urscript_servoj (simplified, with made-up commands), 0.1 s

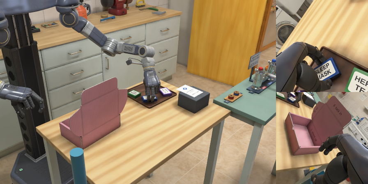R joints 82 45 -56 104 84 -87 -42, 438 -302 164, 18 19 -97, 67 70 26, 57, tips 15 10 124, 24 83 125, 6 82 125, -10 40 66, -21 39 60. L joints 50 51 -61 69 64 -66 -36, 587 271 26, 0 0 -100, -78 62 0, 42, tips 15 -17 124, 24 -73 125, 6 -74 125, -10 -40 65, -21 -39 59. Torso joints 559. Base. Camera 1305 -756 741, -53 70 -48, 79 61 1
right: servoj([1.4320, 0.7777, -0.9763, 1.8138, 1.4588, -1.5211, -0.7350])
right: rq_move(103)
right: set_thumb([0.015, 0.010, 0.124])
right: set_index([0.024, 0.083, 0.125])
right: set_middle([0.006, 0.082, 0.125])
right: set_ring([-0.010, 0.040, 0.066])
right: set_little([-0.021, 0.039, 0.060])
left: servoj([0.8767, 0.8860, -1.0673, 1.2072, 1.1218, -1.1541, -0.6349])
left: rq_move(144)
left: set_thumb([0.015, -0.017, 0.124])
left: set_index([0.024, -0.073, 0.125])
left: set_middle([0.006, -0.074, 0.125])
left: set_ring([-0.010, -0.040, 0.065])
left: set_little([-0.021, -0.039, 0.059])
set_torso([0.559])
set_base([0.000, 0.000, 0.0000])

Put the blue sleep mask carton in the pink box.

right: rq_move(104)
right: set_index([0.024, 0.084, 0.125])
right: set_middle([0.007, 0.083, 0.125])
right: set_ring([-0.010, 0.040, 0.067])
left: servoj([0.8776, 0.9265, -1.0440, 1.2525, 1.1295, -1.2121, -0.5877])
left: rq_move(187)
left: set_thumb([0.015, -0.029, 0.122])
left: set_index([0.023, -0.067, 0.124])
left: set_middle([0.006, -0.070, 0.123])
left: set_ring([-0.010, -0.040, 0.063])
left: set_little([-0.020, -0.039, 0.056])
